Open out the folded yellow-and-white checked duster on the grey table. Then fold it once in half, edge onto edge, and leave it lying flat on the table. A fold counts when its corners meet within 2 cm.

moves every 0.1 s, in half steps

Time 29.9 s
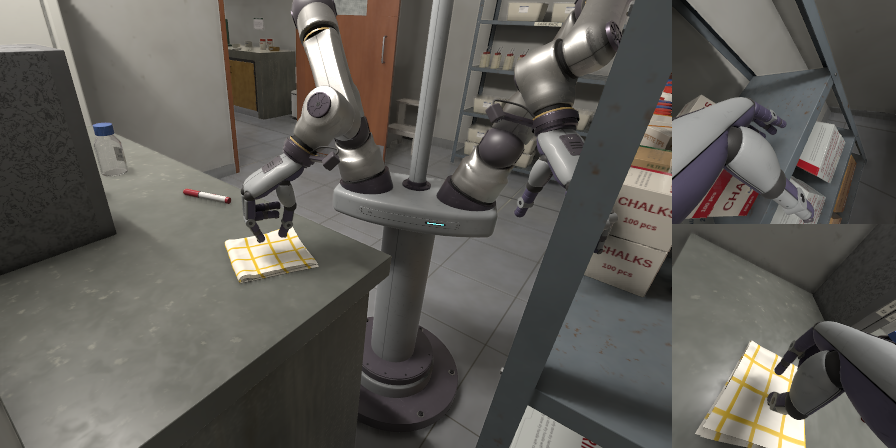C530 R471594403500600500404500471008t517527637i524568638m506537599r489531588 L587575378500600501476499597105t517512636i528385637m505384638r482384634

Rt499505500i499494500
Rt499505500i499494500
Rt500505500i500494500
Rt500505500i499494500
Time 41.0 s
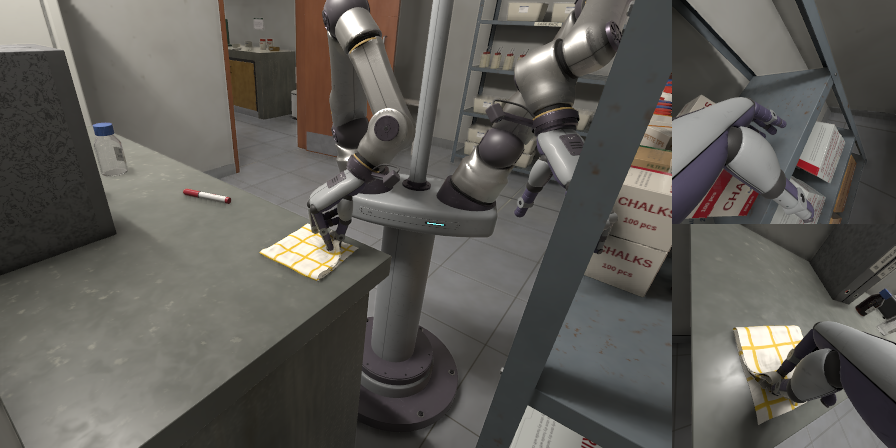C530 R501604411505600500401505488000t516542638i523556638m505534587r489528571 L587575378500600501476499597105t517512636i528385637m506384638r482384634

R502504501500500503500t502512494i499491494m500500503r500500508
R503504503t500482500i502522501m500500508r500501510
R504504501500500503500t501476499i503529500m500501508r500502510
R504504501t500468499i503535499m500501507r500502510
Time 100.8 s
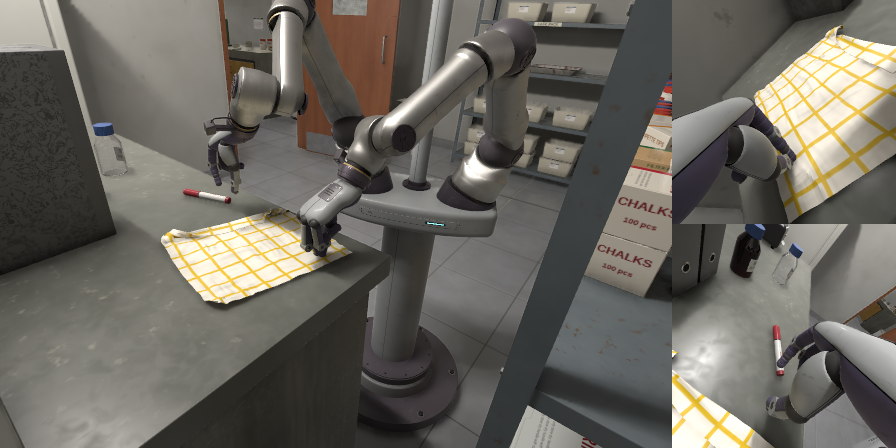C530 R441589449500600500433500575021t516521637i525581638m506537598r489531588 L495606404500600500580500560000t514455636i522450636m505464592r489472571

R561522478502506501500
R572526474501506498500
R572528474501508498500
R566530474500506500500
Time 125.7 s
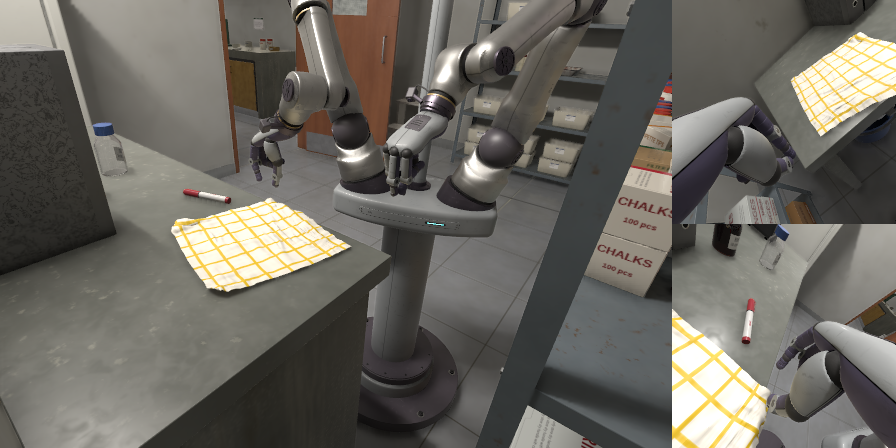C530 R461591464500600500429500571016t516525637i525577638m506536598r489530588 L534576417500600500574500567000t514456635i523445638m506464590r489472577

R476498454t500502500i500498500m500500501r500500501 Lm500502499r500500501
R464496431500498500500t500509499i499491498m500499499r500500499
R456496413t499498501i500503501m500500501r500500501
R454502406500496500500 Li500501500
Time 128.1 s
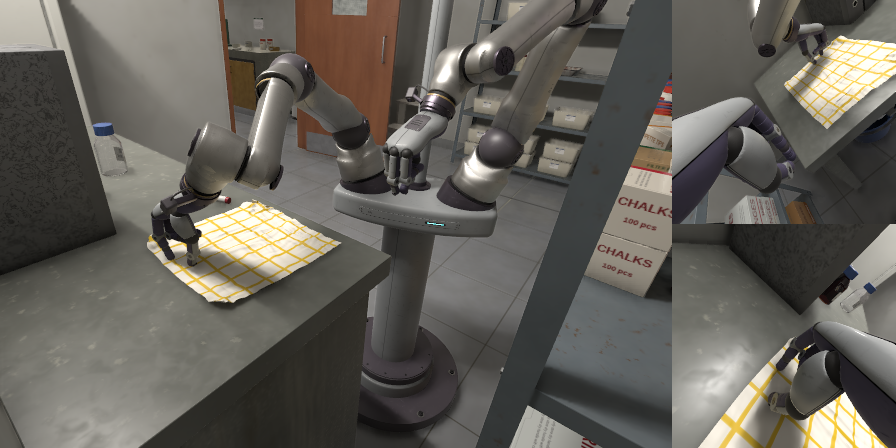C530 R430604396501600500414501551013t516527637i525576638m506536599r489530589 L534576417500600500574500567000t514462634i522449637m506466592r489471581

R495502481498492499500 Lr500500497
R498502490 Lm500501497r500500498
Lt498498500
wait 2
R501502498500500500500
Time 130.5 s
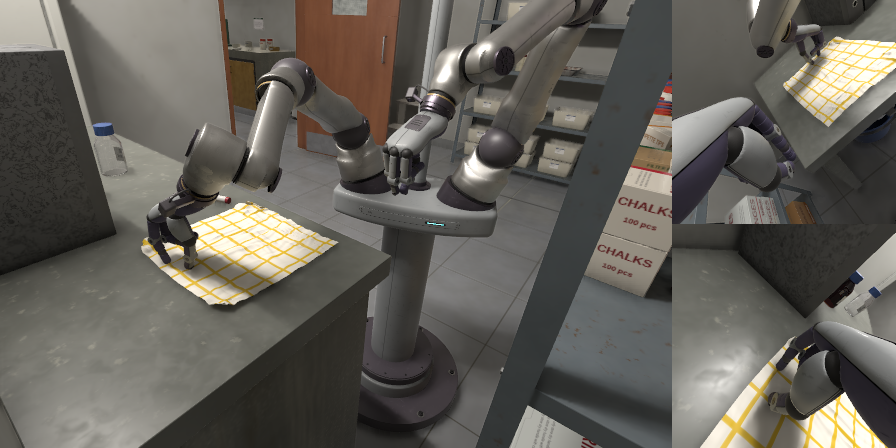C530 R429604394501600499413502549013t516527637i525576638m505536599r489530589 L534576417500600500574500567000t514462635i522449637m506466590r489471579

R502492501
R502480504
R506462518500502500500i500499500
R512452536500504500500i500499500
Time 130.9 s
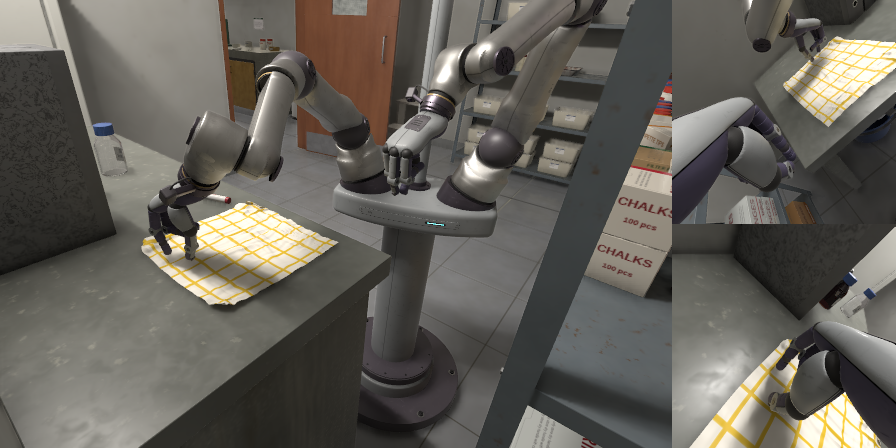C530 R430599397501600499413502550013t516527637i525576638m506536599r489530589 L534576417500600500574500567000t514462635i522449637m506466590r489471579

R521454562502506501500
R530464585502510501500
R536472601502512501500
R536482603502514501500
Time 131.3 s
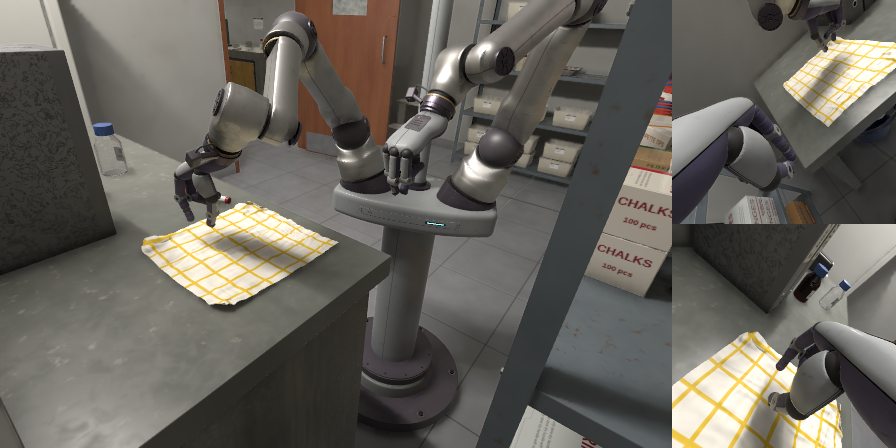C530 R437591416500600499417500556013t516526637i525576638m506536599r489530589 L534576417500600500574500567000t514462635i522449637m506466590r489471579

R534492602503514500500
R536500603501514498500
R537504602501514498500
R537506602501514498500
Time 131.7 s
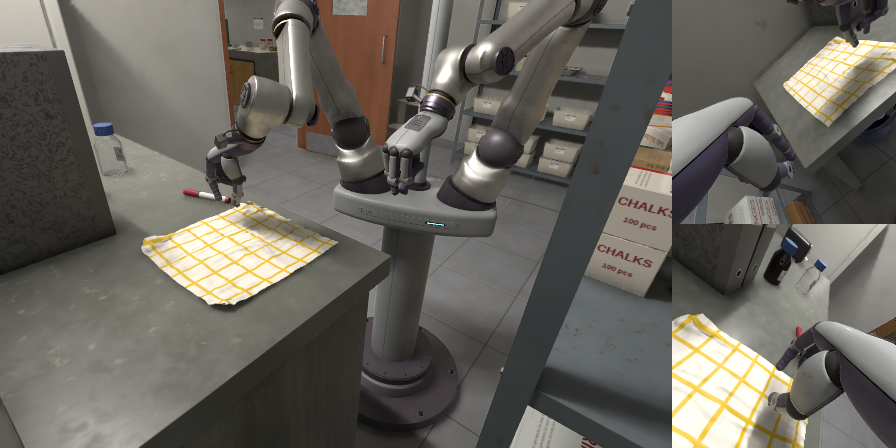C530 R445591438500600499423500564013t516526637i525576638m505536599r489530589 L534576417500600500574500567000t514462635i522449637m505466590r489471579

R536506601501514498500
R534506594501512498500
R526504574503510500500
R517502548503508500500
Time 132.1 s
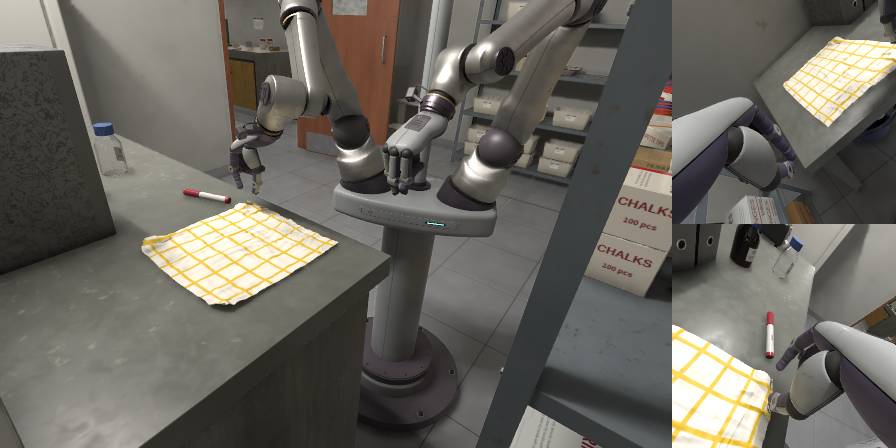C530 R451593457499600500429500570013t516526637i525576638m506536599r489530589 L534576417500600500574500567000t514462635i522449637m506466590r489471579

R508502525501504498500
hold
R500500500
hold
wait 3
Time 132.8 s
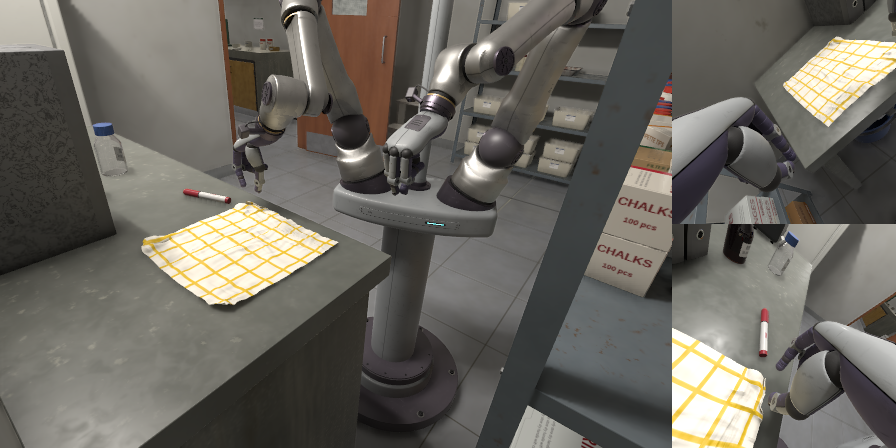C530 R452593458500600500429500571013t516526637i525576638m506536599r489530589 L534576417500600500574500567000t514462635i522449637m505466590r489471579

hold
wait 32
R494512500498506499500
R490526502497512497500
R486538504497518497500
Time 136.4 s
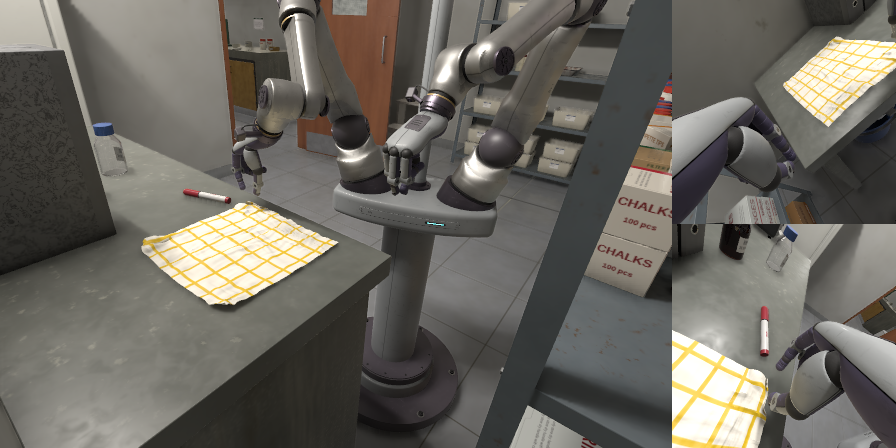C530 R451595459501600499433502574013t516526637i525576638m506536599r489530589 L533576417500600500574500567000t514462635i522449637m506466590r489471579

R486542504497518497500
R490536502497512497500
R496528502
R499520502
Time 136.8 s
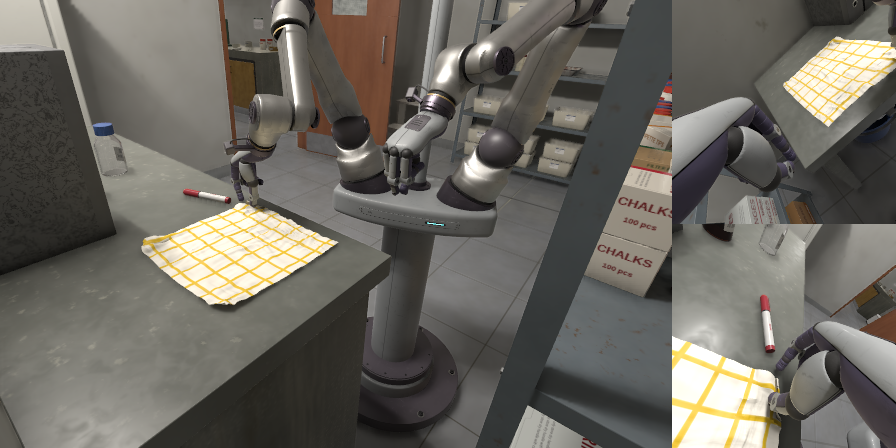C530 R449603459503600497440504580013t516526637i525576638m506536599r489530589 L534576417500600500574500567000t514462635i522449637m506466590r489471579

R500514500
R500508500
hold
R501506498t501505500i500496500
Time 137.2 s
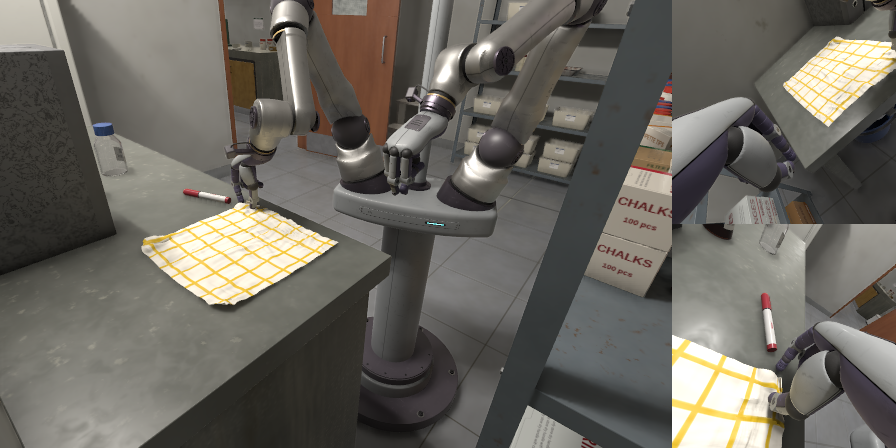C530 R449604459502600497440503580012t516527637i525575638m506536599r489530589 L534576417500600500574500567000t514462635i522449637m506466590r489471579

hold
R501506496t500505500i499495500
Rt500504500i500494500
Rt500504500
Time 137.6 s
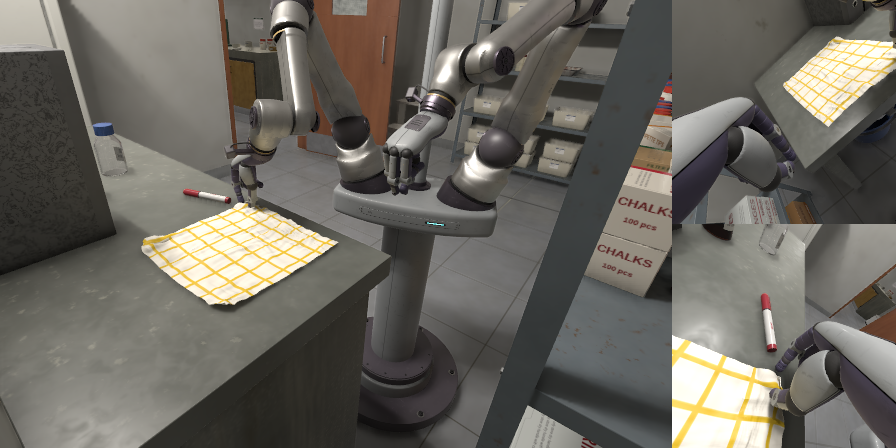C530 R449604459502600498440503580005t517533637i524574639m506536599r489530589 L534576417500600500574500567000t514462635i522449637m506466590r489471579

Rt500504500i499493499
Rt500504500i499491499
Rt500504500
Rt499504500i499492499
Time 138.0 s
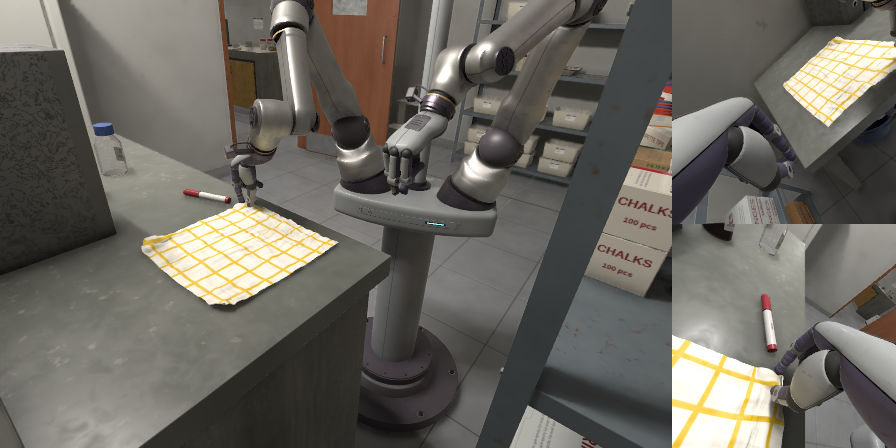C530 R448604459501600497440503580000t517537637i524570639m506536599r489530589 L534576417500600500574500567000t514462635i522449637m505466590r489471579

Rt499504500i499492499
Rt499505500i499492499m500500499
Rt499506499i499492499
Ri499492499
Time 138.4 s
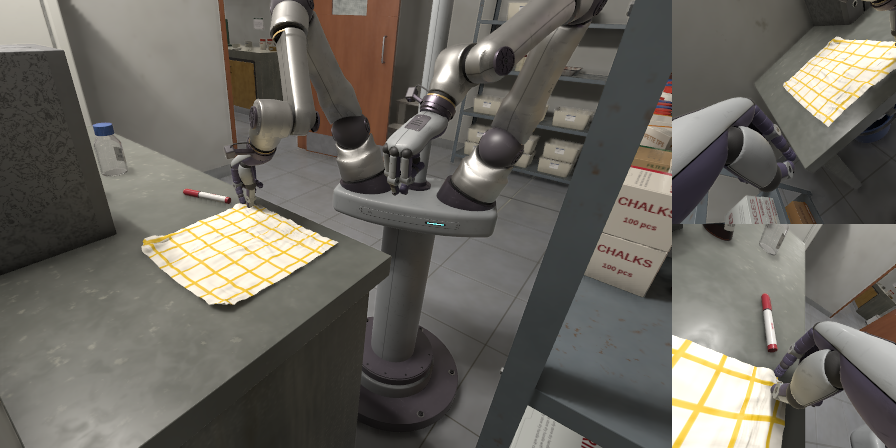C530 R448604459502600497440503580000t517539637i524564639m505537599r489530589 L534576417500600500574500567000t514462635i522449637m505466590r489471579

Rt499507499i499492499
Ri499492499
Ri499492499
R503506500t499506499i499493498
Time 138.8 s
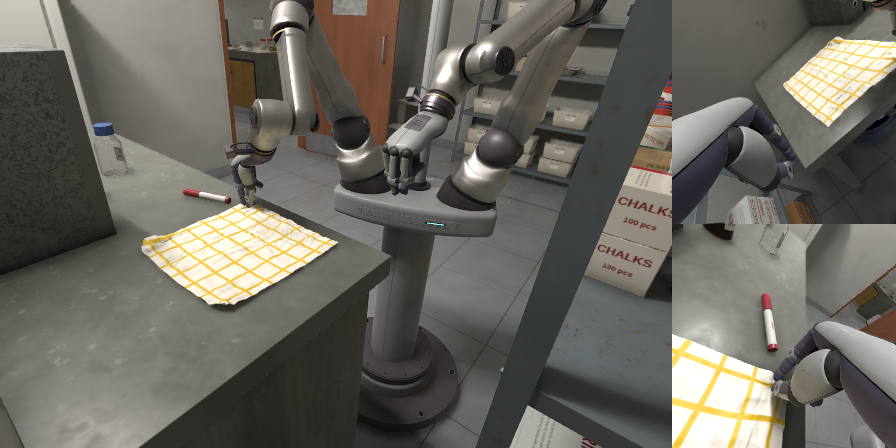C530 R449604459502600497440504580000t517542638i523557639m505537599r489530589 L534576417500600500574500567000t514462635i522449637m506466590r489471579

Rt499507499i499493498
hold
Rt499504499i500496499
Rt499510497i499490496m500498497r500500497
Rt500515495i499485494m500498495r500498495
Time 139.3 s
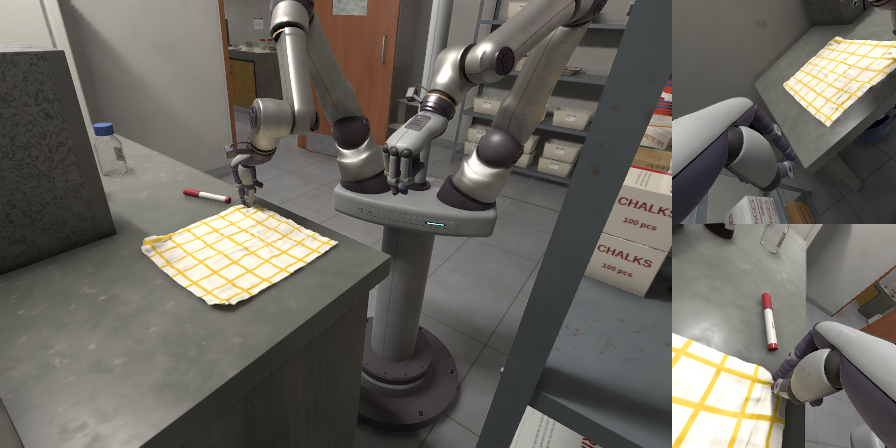C530 R449604459502600496440504580000t518543638i523557639m505537599r489530588 L534576417500600500574500567000t514462635i522449637m505466590r489471579

Rt500517494i498483493
R503506500m500498495r500499495
Rm500498495r500499495
Rr500499495
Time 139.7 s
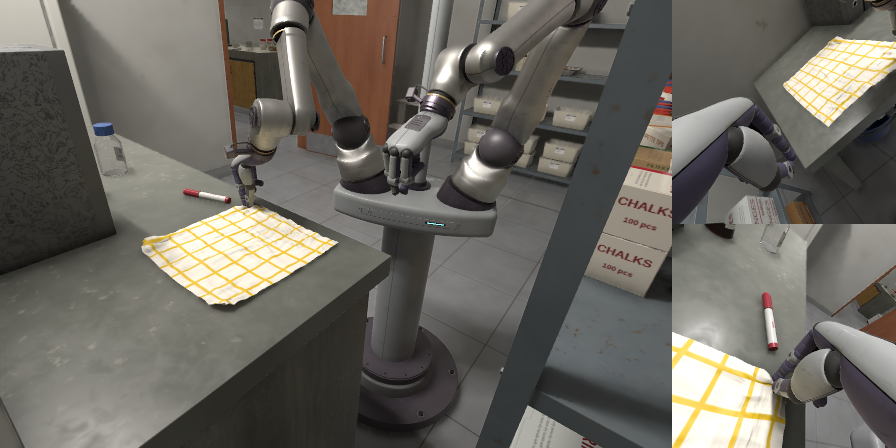C530 R449605459502600496440504580000t517543637i523555638m505537597r489529581 L534576417500600500574500567000t514462635i522449637m506466590r489471579

R501506498m500498495r500499495
R503506497r500499495
Rm500498495r500499495
R503504500r500500495
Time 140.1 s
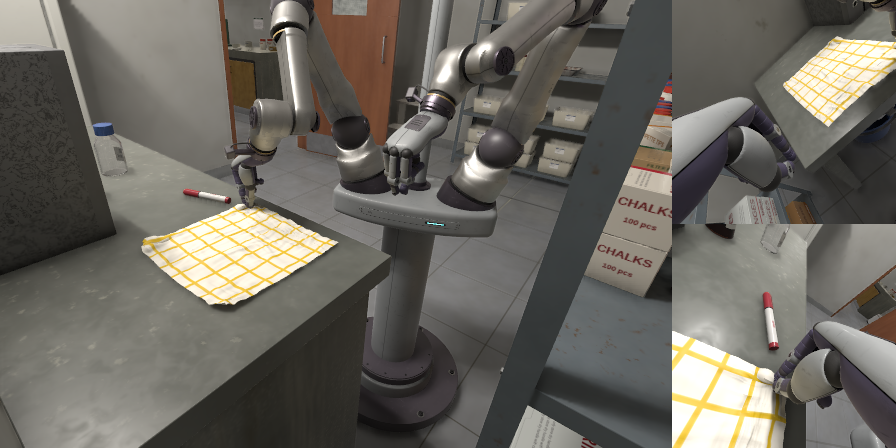C530 R449605458502600497440504580000t517545637i523554638m505538597r489527575 L534576417500600500574500567000t514462635i522449637m506466590r489471579

Rr500500496
R503504497m500498495r500501497
hold
hold
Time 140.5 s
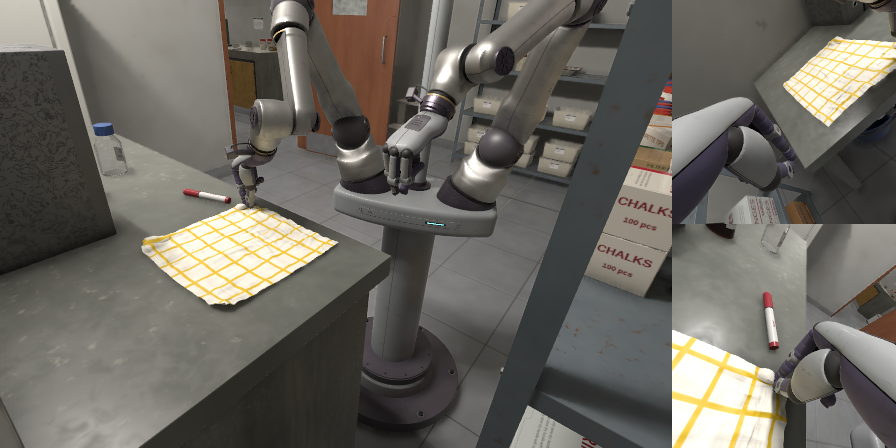C530 R449605458502600497440504580000t516545637i523554638m505538596r489528570 L534576417500600500574500567000t514462635i522449637m505466590r489471579

Rr500500499
hold
Rm500498495
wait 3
R504496495
R505488488
R503478484
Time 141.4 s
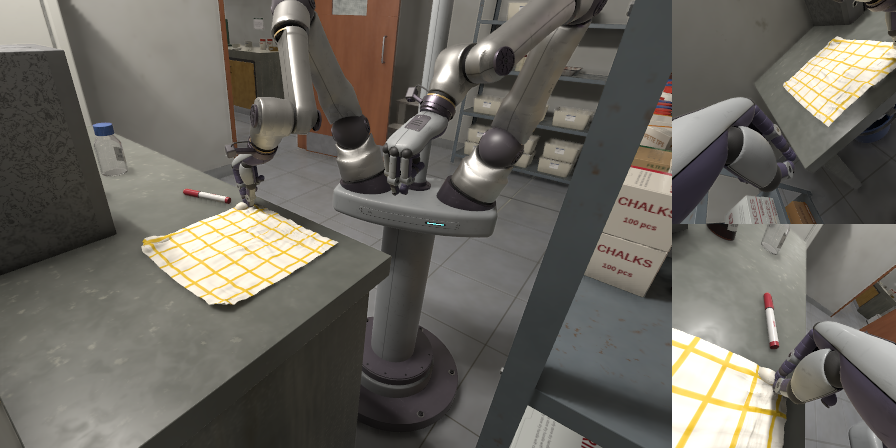C530 R450603457503600497440504580000t517545637i523554638m505538596r489528570 L534576417500600500574500567000t514462635i522449637m505466590r489471579

R504472483m500498495
R504474483
R502480486
R501490493
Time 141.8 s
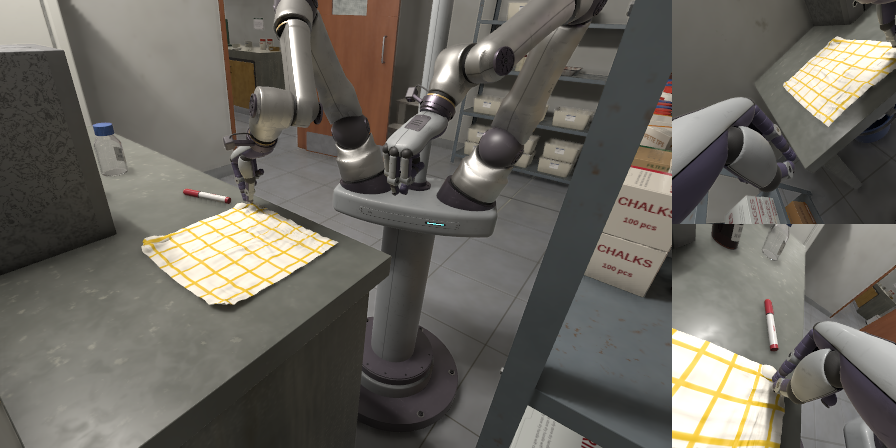C530 R450598453503600497440504580000t517545637i523554638m505538596r489528570 L534576417500600500574500567000t514462635i522449637m505466590r489471579

R501496498t501509497i500494497r500501501
Rt501507498i500496498m500498495r500501502
Rt500504498i500498499r500501505
Rm500498495r500500505
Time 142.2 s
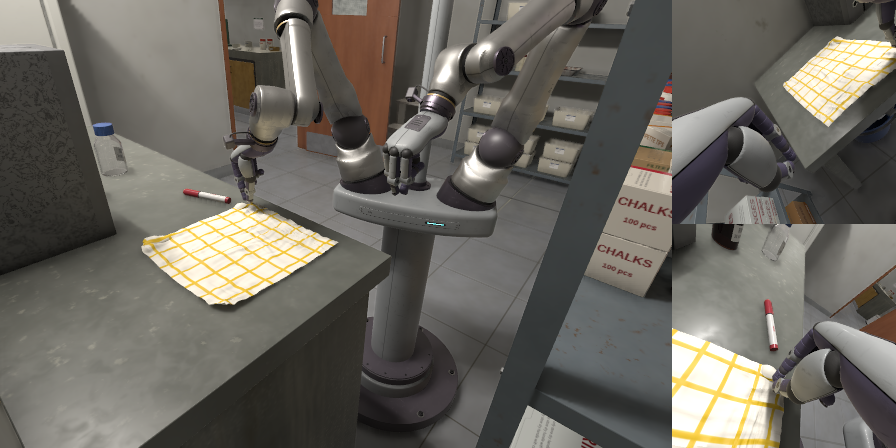C530 R451598453503600497440504580000t517544637i523556638m506537595r489529574 L534576417500600500574500567000t514462635i522449637m506466590r489471579

Rr500500505
hold
Rm500498496r500500502
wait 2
Ri500497499
Rt499500499i500501500m500499497r500500502
Rt499490500i501511501m500499500r500501506
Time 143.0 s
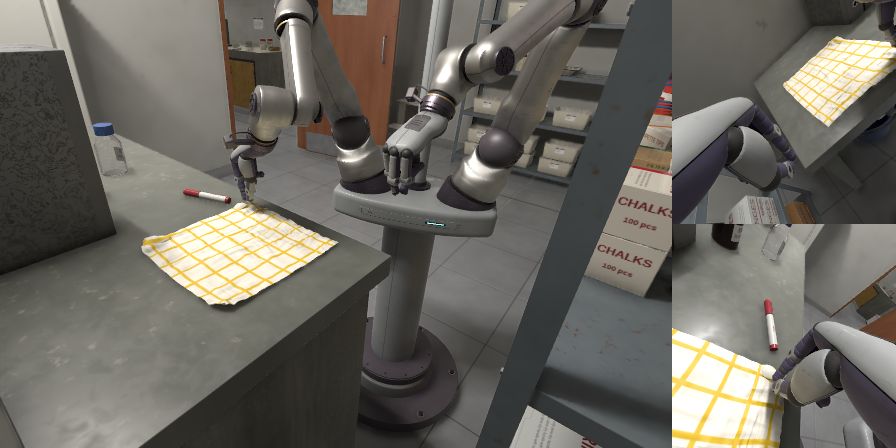C530 R451598453503600497440504580000t517544636i523557638m505536594r489528579 L534576417500600500574500567000t514462635i522449637m505466590r489471579

Rt499482500i502520501m500500504r500502509
Rt498481500i502520500r500502508
Rm500501504
Rt500495500
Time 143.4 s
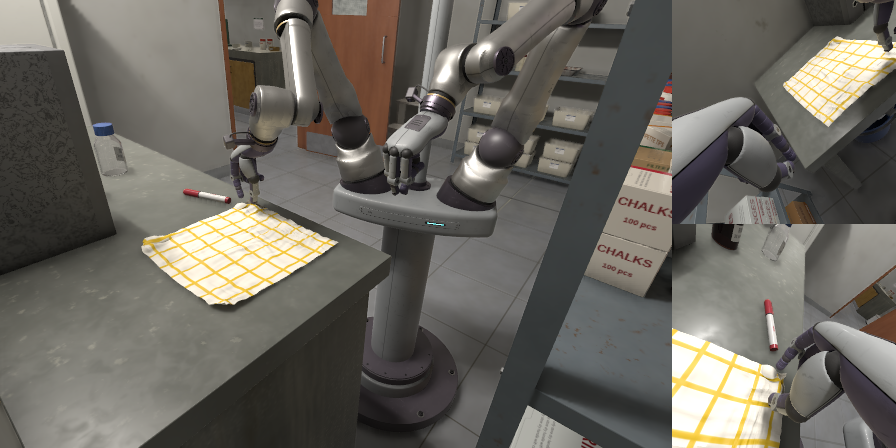C530 R451598453503600497440504580015t516525636i525578639m505536598r489531588 L534576417500600500574500567000t514462635i522449637m506466590r489471579

Ri500501500
hold
Ri500499500
Rt501501501
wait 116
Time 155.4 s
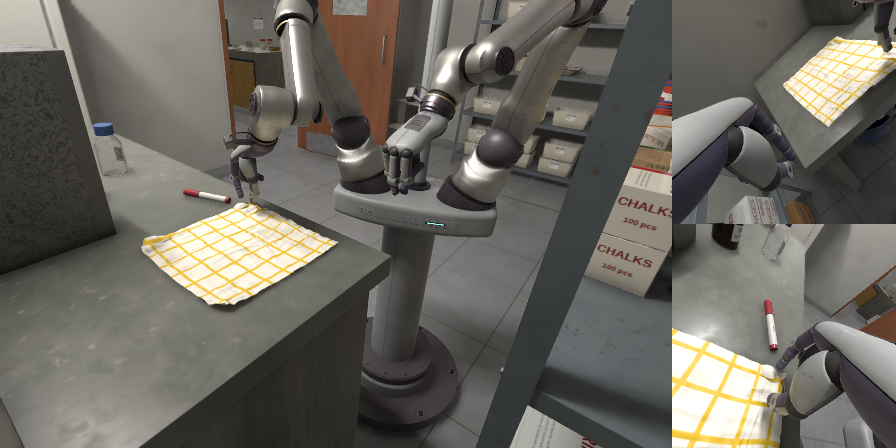C530 R451598453503600497440504580015t517525637i525578639m505537599r489531588 L534576417500600500574500567000t514462635i522449637m505466590r489471579

R500500500501494498500t500502500i500497500 L487506500500498500500
R499498502503488497500 L473514501500496500500t498501500i500497501m500501500r500500501
R497494503504478495500 L455526501500492500500t498507500i501487502m500499503r500499505
R499492504504470495500 L439534501500490500500t498511501i502480502r500498509
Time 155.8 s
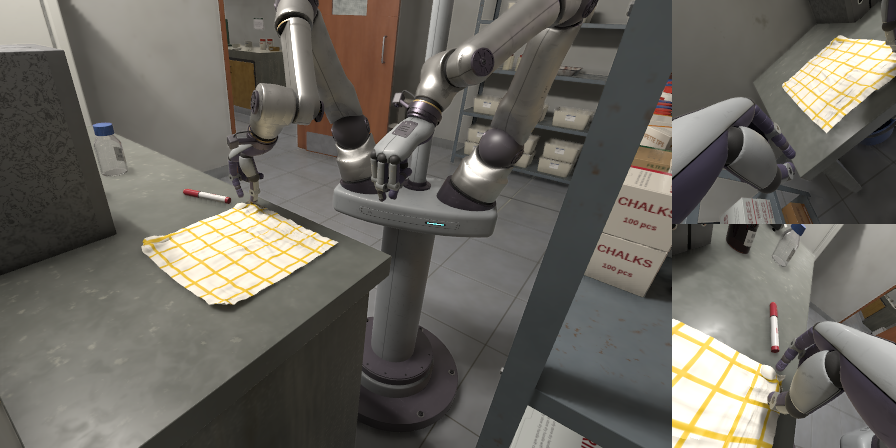C530 R450597454505600499431504572012t517527637i525575639m506537599r489531588 L526580417500600500571500570000t513466635i523441638m505466591r489471582

R500494503505466494500 L428542502500488500500t498510500i502481500m500499503
R500492503505464494500 L426542501500486500500t500506501i501489500m500498507r500499505
R499492504507464495500 L425542502500486500500t501502501
R499494504507466495500 L431542502500488500500t502500501i500499500
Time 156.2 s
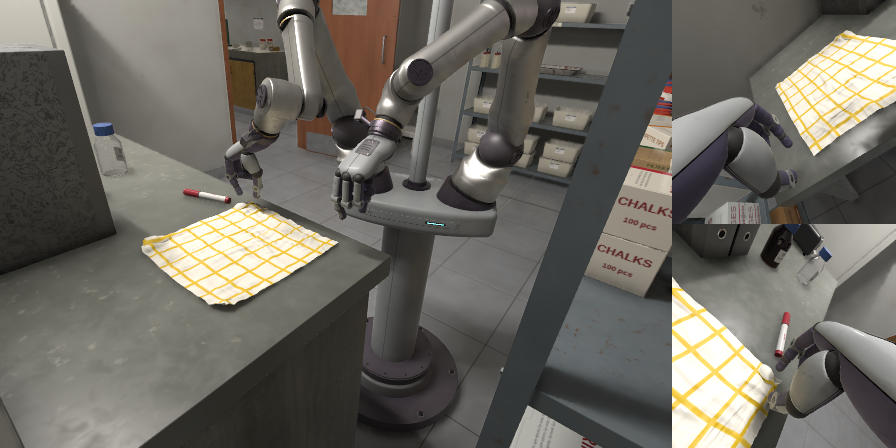C530 R451595455509599506414504551012t517527637i525575639m506537599r489531588 L510590417501600501564499577012t512474636i524426638m506464598r489469588

R499498504507466495500 L442544501500492500500t502499500
R500500506507464495500 L452542501t502499500
R500502506508466496500 L467532501499498502500t502499500
R500502506507466498500 L480520502
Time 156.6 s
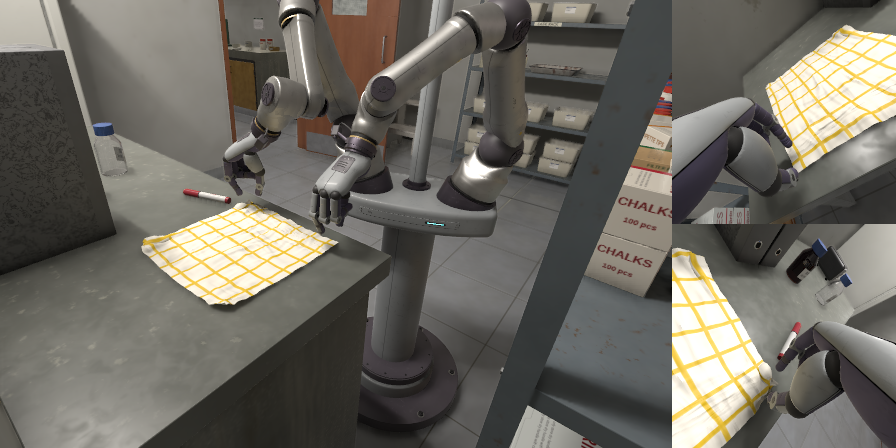C530 R451595456509599515404505527012t517527637i525575639m505537599r489531588 L501598417501600501562499579011t515472636i524426638m506464599r489469588

R500502506507466498500 L492508501
R500504506507466498500
R500504506507466498500 L500500500
R501504508508466499500 Lt501500501
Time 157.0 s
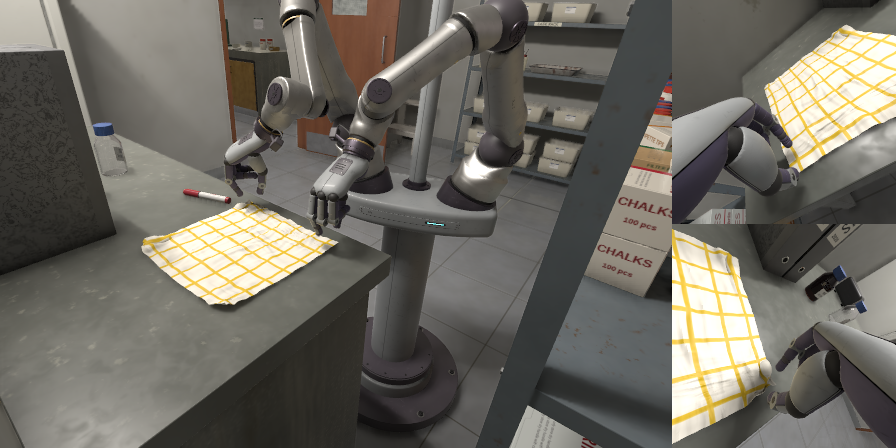C530 R451596458505597522400505501012t517527637i525575639m506537599r489531588 L500599417500600501562499579011t515472636i524426638m506464599r489469588

R502504507508466499500
R503502505507468501500
R502502504504474501500
R500502503503482500500
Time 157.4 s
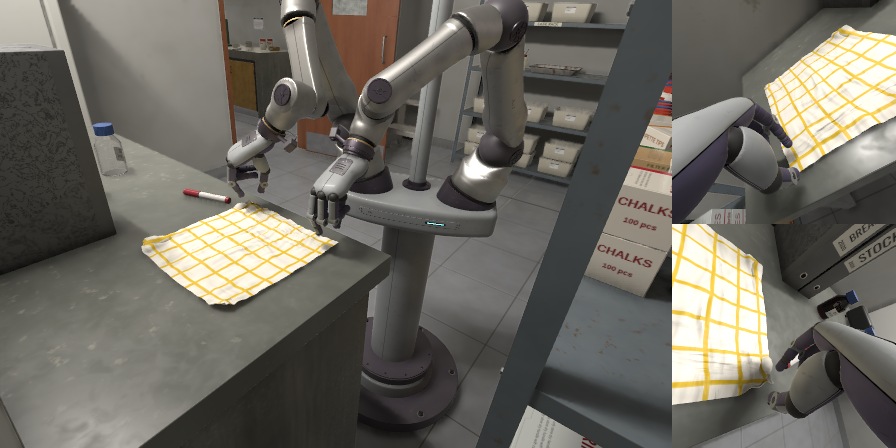C530 R451597459499596528402505479012t517527637i525575639m506537599r489531588 L500599417500600501562499579011t516472637i524426638m506464599r489469588

hold
hold
R499500502500500500500
hold
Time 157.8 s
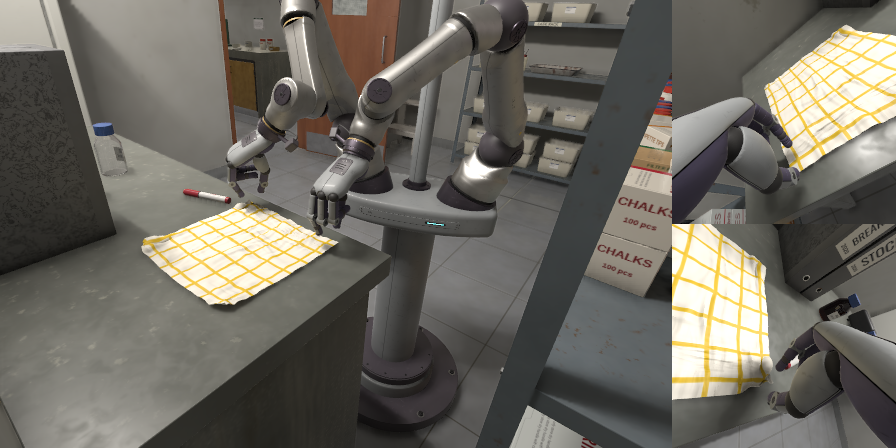C530 R451597460499596528403506477012t517527637i525575639m505537599r489531588 L500599417500600501562499579011t516472637i524426638m505464599r489469588

R500502500 L500502500
R500512500 L500512500
R500524500 L500522500
R500530500 L500528500
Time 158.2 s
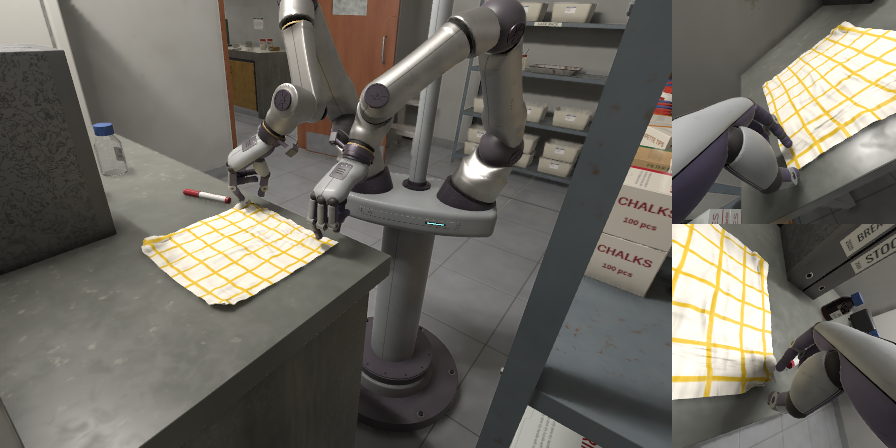C530 R451600460499596528403506477012t517527637i525575639m505537599r489531588 L500602417500600500562499579011t516472637i524426638m506464599r489469588

R501530498 L500528500
R500524500 L500524500
R500514500 L500514500
R502508501i500501500 L500508500
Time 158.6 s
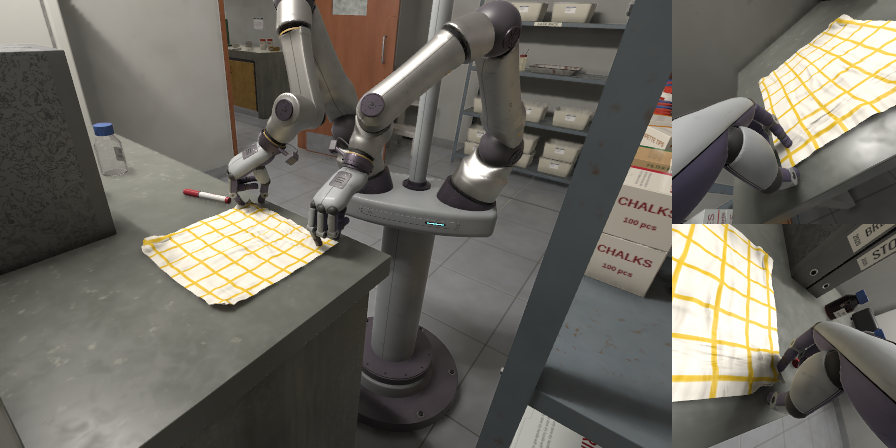C530 R450604460498596528403505478011t517527637i524573638m506537599r489531588 L500605417500600500562499579011t516472637i524426638m506464599r489469588

R502508501
Rt500504500i500497500 Lt501496500i500502500
Rt500506499i500496500 Lt501494500i500505500
Rt500507499
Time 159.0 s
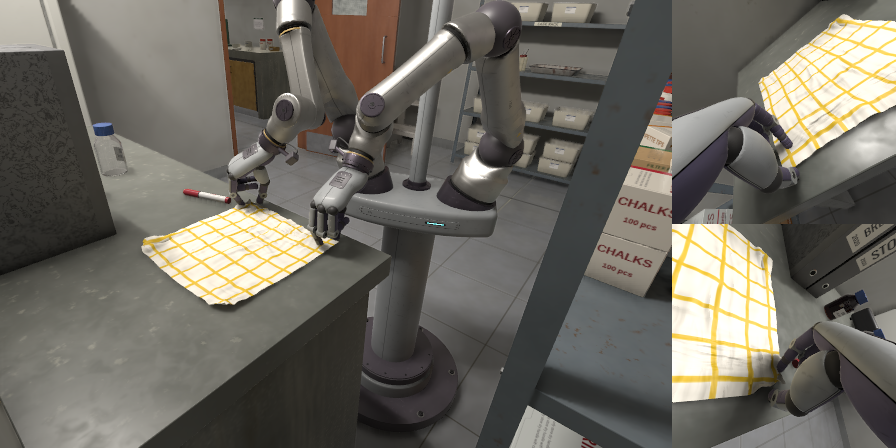C530 R450604459498596527403504478007t517531637i524573638m505537599r489531588 L500605417500600501562499579008t516471638i524429638m506464599r489469588

Rt500505500i500495500 Lt501493499i500505500
Ri500494500 Lt501492499i500505500
Rt500503500 Lt501492499i500505500
Rt499505500i499492499 Li500505500
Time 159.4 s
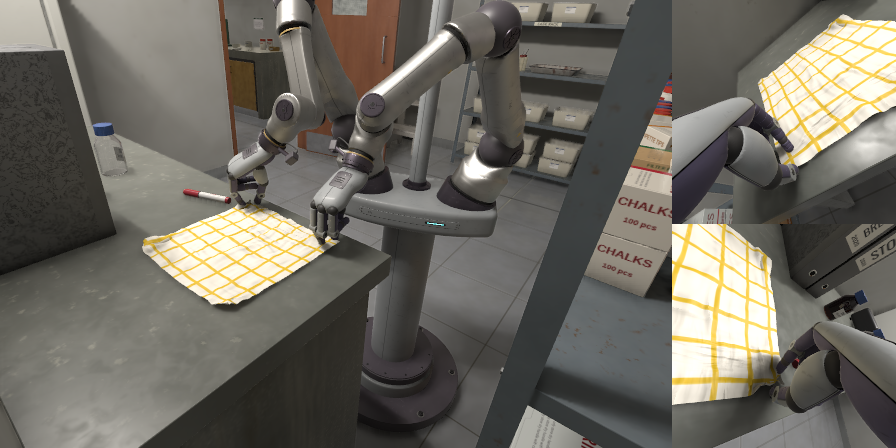C530 R450604459498596527403504478001t517536637i524570639m506537599r489531588 L500605417500600501562499579001t516467637i524435638m505464599r489469588

Ri499492499 Lt500494500i499505500
Rt499504500i499492499 Lt500494500i499505500
Rt500505500 Lt500493500i499505500
Rt500506500i500494500 L501506498t500491499i499506500
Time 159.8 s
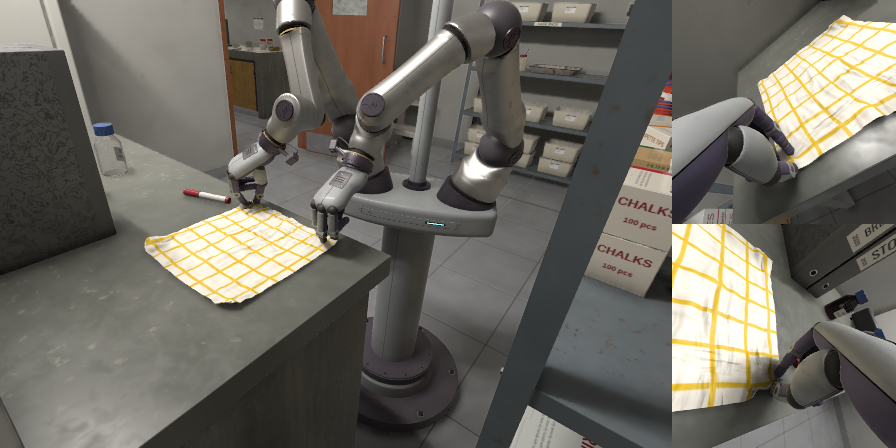C530 R450604459498596527403505478000t517539638i524563638m505537599r489531588 L500605417500600501562499579000t516465638i523441638m505463599r489469588

Rt500507500i500494500 Lt500490499i499506500
Rt499508499i499494500 Lt500489499i499506499
Rt499508499i499492499 Lt500489499
Rt498509499i499492498 Lt500488498i500503499
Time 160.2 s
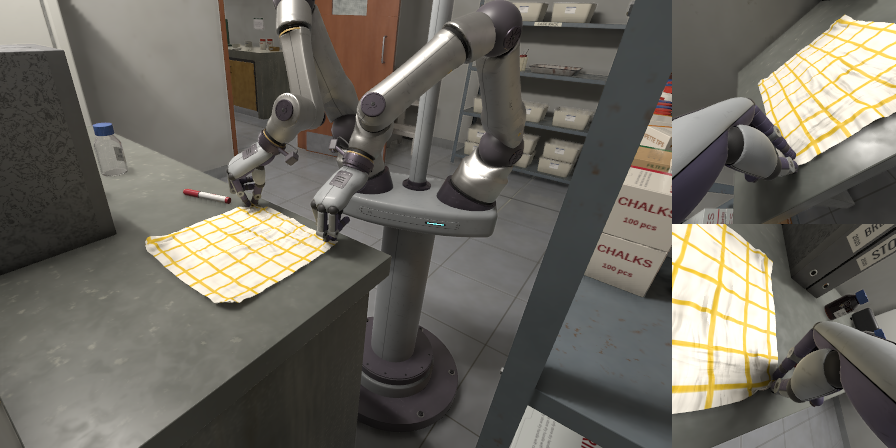C530 R450604459498596527403505478000t518543638i523559639m506538599r489531588 L500605417500600501562499579000t517461639i523447637m505463600r489469588

Lt500487498
Rt499510497i499491497m500498498r500500499 Lt500487496i500505498m500501498r500500499
Rt500516494i499485494m500498495r500499495 Lt500483494i499510495m500502495r500501495
Rt500519493i498482493 Lt501479492i499515493
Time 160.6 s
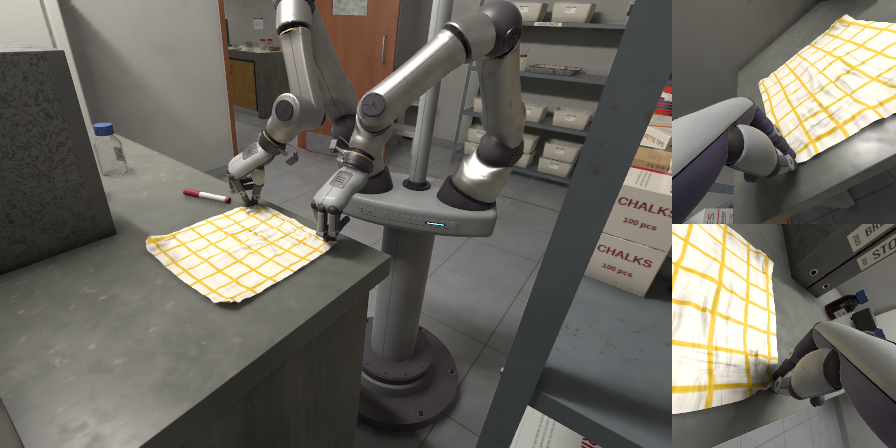C530 R450604459498596527403505478000t517544638i523557639m505538599r489530585 L500605417500600501562499579000t517458638i522448637m505463599r489470585

Rm500498495r500499495 Lt501480493i499514494m500502495r500501495
Rm500498495r500499495 Lm500502495r500501495
Rr500499495 Lr500501495
Rm500498495r500499495 Lm500502495r500501495
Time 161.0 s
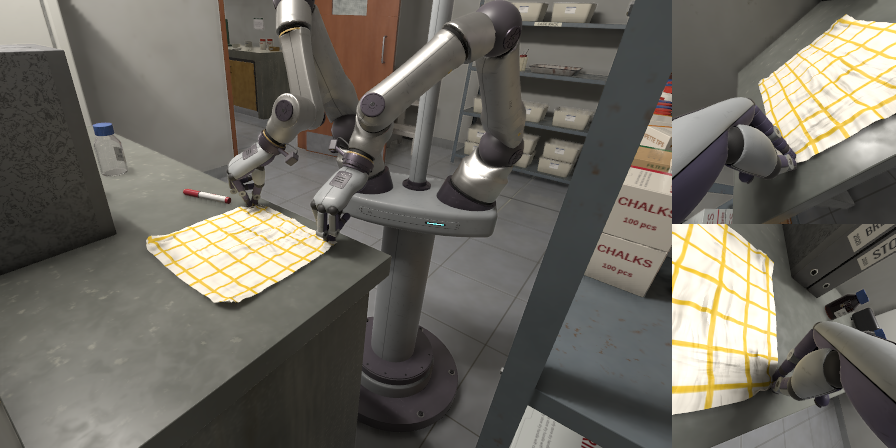C530 R450604459498596528403505478000t517544638i523556639m505538597r489529579 L500605417500600501562499579000t517458638i522449637m506463598r489471579

Rr500499495 Lr500501495
Rm500498495r500499495 Lm500502495r500501495
Rr500500495 Lr500501495
Rr500500495 Lm500502495r500500495
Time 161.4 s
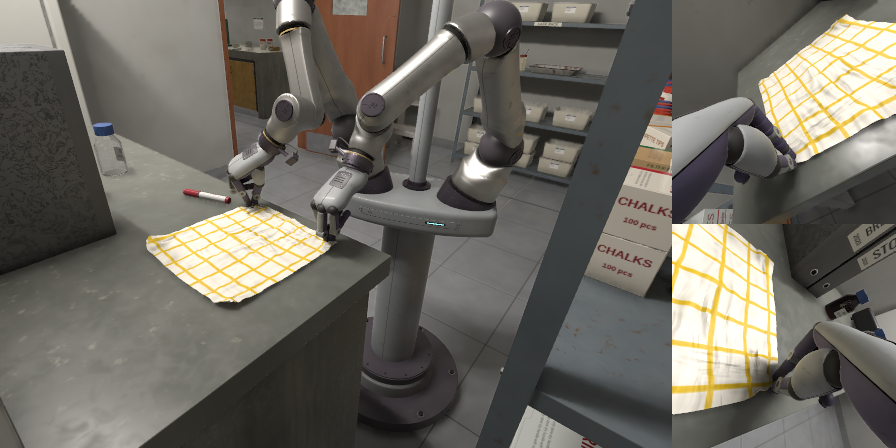C530 R450604459498596528403505478000t517544638i523556639m505538597r489528573 L500605417500600501562499579000t517458638i522449637m505463597r489472573

Rm500498495
Lm500502495
hold
Rm500498495 Lm500502495
hold
Rm500498495 Lm500502495
hold
Rm500498495 Lm500502495
hold
Rm500498495 Lm500502495
hold
Rm500498495 Lm500502495
Lm500502495
Rm500498495
Lm500502495
Rm500498495 Lm500502495
hold
Rm500498495 Lm500502495
Lm500502495
Rm500498495
Lm500502495
